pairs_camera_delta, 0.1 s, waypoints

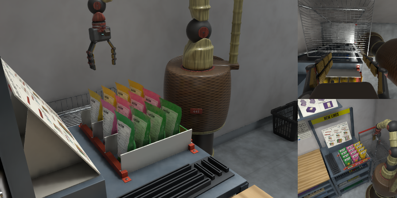R -223 -170 1372, 4 92 39, 81 -26 52, 101. Base. Camera 600, -3 -92 -40

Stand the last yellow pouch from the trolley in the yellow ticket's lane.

position x=-36 y=+2 z=+46 rotation rx=+0.5 ry=+0.2 rz=+0.8 grip=+31 | base forward=+0 left=+0 turn_left=+0.0
